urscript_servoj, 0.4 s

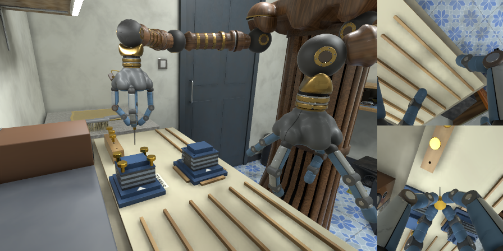R joints 20 88 -89 73 87 -87 -111, 806 -33 176, 2 3 -100, -96 27 -2, 19, tips 0 -18 179, 19 0 179, 0 20 179, -20 0 179. L joints 77 95 -105 123 86 -74 50, 531 409 115, 0 0 -100, -100 -6 0, 88, tips 0 54 179, 146 0 158, 0 -54 179, -146 0 157. Torso joints 367. Camera 951 687 391, -42 -85 -31, -90 44 2
servoj([0.3406, 1.5284, -1.5614, 1.2792, 1.5221, -1.5264, -1.9301]) # right
rq_move(230) # right
set_thumb([0.000, -0.018, 0.179]) # right
set_index([0.019, 0.000, 0.179]) # right
set_middle([0.000, 0.020, 0.179]) # right
set_ring([-0.020, 0.000, 0.179]) # right
servoj([1.3421, 1.6607, -1.8352, 2.1523, 1.4990, -1.2947, 0.8659]) # left
rq_move(140) # left
set_thumb([0.000, 0.054, 0.179]) # left
set_index([0.146, 0.000, 0.158]) # left
set_middle([0.000, -0.054, 0.179]) # left
set_ring([-0.146, 0.000, 0.157]) # left
set_torso([0.367])

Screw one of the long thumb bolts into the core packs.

servoj([0.3077, 1.5613, -1.5649, 1.4814, 1.5578, -1.5589, -2.3670]) # right
rq_move(249) # right
set_thumb([0.000, -0.007, 0.172]) # right
set_index([0.001, 0.000, 0.169]) # right
set_middle([0.000, 0.004, 0.169]) # right
set_ring([-0.003, 0.000, 0.169]) # right
servoj([1.3438, 1.6700, -1.8222, 2.1555, 1.5129, -1.3008, 0.8648]) # left
set_thumb([0.000, 0.055, 0.179]) # left
set_index([0.146, 0.000, 0.157]) # left
set_ring([-0.146, 0.000, 0.158]) # left
set_torso([0.359])
